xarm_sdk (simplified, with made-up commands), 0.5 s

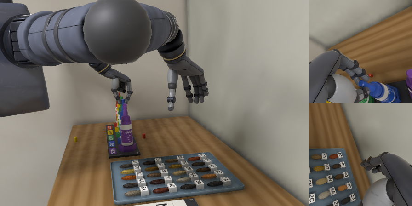R 406 -315 237, 0 0 -100, 96 30 0, 96, tips 15 -12 123, 21 106 124, 4 106 125, -13 107 122, -28 104 102. L 492 127 181, 2 -2 -100, -99 17 -2, 8, tips 15 -34 124, 24 -57 126, 6 -57 125, -10 -42 56, -22 -42 51. Base. Camera -173 -949 395, 60 78 -18, 79 -61 -5
right.set_servo_cartesian([405.9, -314.9, 237.1, 179.8, 0.1, 107.2])
right.set_gripper_position(850)
right.move_thumb(14.9, -12.1, 123.1)
right.move_index(21.1, 105.7, 124.2)
right.move_middle(3.9, 106.3, 125.3)
right.move_ring(-12.5, 106.7, 121.6)
right.move_little(-28.2, 104.4, 102.2)
left.set_servo_cartesian([492.2, 127.1, 181.0, -178.7, -0.8, -99.7])
left.set_gripper_position(73)
left.move_thumb(14.8, -33.6, 124.4)
left.move_index(24.2, -56.7, 125.9)
left.move_middle(6.3, -57.0, 125.3)
left.move_ring(-10.5, -42.3, 56.5)
left.move_little(-22.0, -41.8, 51.2)
base.move(0.0, 0.0, 0.0)

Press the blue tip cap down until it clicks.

right.set_servo_cartesian([406.3, -314.9, 237.0, 179.9, 0.0, 107.3])
left.set_servo_cartesian([486.9, 131.1, 205.6, -180.1, 0.1, -99.7])
left.set_gripper_position(268)
left.move_thumb(14.8, -24.6, 124.5)
left.move_index(24.2, -70.0, 125.9)
left.move_middle(6.3, -69.1, 125.4)
left.move_ring(-10.5, -42.2, 61.9)
left.move_little(-20.8, -39.3, 57.6)
